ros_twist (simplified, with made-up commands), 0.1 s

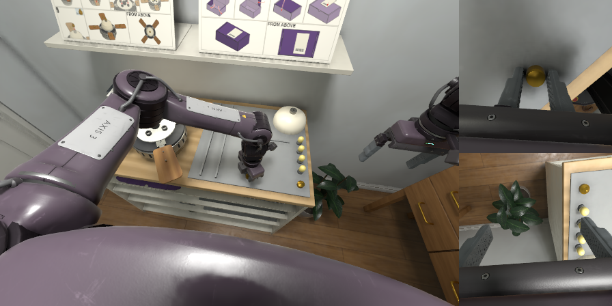R 434 -358 1092, 0 0 -100, 0 100 0, 110. L 446 -9 843, 0 0 -100, -81 -58 0, 29. Base. Head 10 57. Camera 125 10 1496, 53 10 -84, 18 -98 0

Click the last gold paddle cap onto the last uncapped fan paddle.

right_twist: {linear: {x: 0.000, y: 0.000, z: 0.000}, angular: {x: 0.00, y: 0.00, z: 0.00}}
right_gripper: {position: 0.110}
left_twist: {linear: {x: 0.000, y: 0.000, z: 0.000}, angular: {x: 0.00, y: 0.00, z: 0.00}}
left_gripper: {position: 0.000}
cmd_vel: {linear: {x: 0.000, y: 0.000}, angular: {z: 0.00}}
head: {pan: 0.00, tilt: 0.00}
